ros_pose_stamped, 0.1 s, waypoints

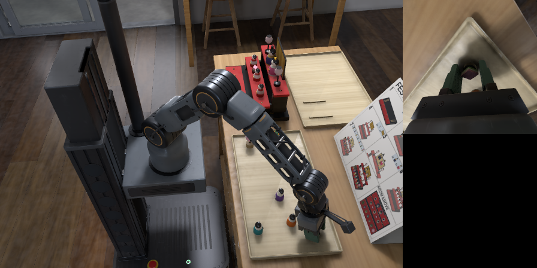R 480 -344 25, 19 -14 -97, -60 -80 0, 37. Base. Camera 175 -831 962, 0 70 -72, 100 -6 -6
pose: {position: {x: 0.4804, y: -0.3442, z: 0.0250}, orientation: {x: 0.941, y: -0.315, z: 0.114, w: 0.039}}
gripper: {position: 0.0370}
base: {forward: 0.0000, left: 0.0000, turn_left: 0.000}

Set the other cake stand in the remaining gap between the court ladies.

pose: {position: {x: 0.4804, y: -0.3441, z: 0.0252}, orientation: {x: 0.940, y: -0.319, z: 0.116, w: 0.041}}
gripper: {position: 0.0254}
base: {forward: -0.0003, left: 0.0000, turn_left: 0.000}
